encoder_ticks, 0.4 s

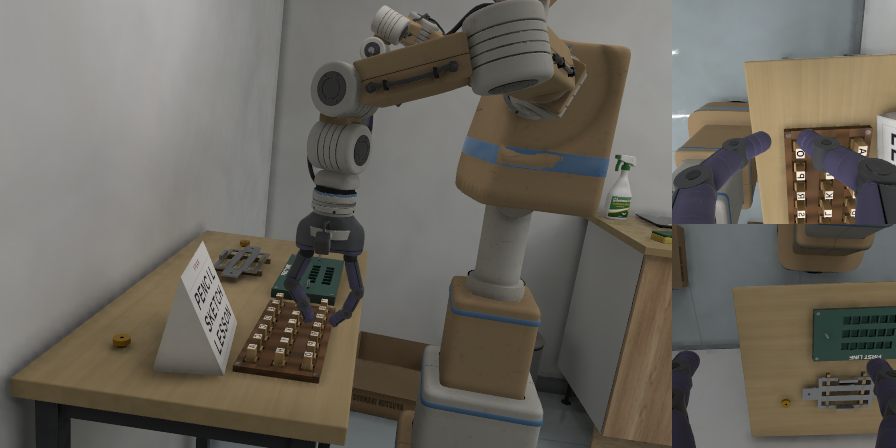R joints 119 28 -101 112 -84 25 82, 354 -206 307, 0 0 -100, 0 100 0, 126, tips 0 -74 146, 0 74 147. L joints 112 74 -130 99 -70 3 -63, 309 515 135, 0 0 -100, 100 7 0, 19, tips 0 18 146, 0 -18 146. Torso joints 635. Base. Camera 201 1252 443, 13 -96 -23, -98 -16 11
3407,2367,902,3317,1097,2332,2987,126,0,-74,146,0,74,147,3320,2894,567,3169,1250,2081,1327,19,0,18,146,0,-18,146,635,0,0,2048

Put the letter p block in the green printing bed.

3407,2367,902,3318,1097,2332,2988,126,0,-74,146,0,74,147,3321,2895,567,3170,1250,2081,1327,20,0,19,146,0,-18,147,635,24,-83,2049
